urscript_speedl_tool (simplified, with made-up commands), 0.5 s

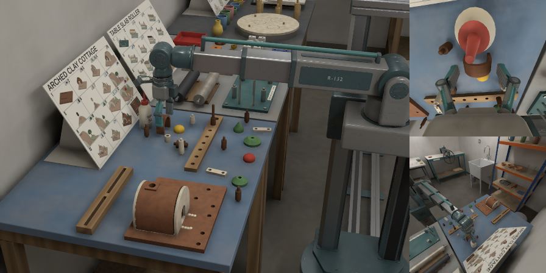R -138 894 1625, 0 100 0, 33 0 95, 78. Base. Camera 942, 0 51 86, 100 0 0

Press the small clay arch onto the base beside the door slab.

speedl(in_tool([0.001, 0.000, 0.017, 0.00, 0.00, 0.00]), a=5)
rq_move(155)
set_base([0.000, 0.000, 0.000])
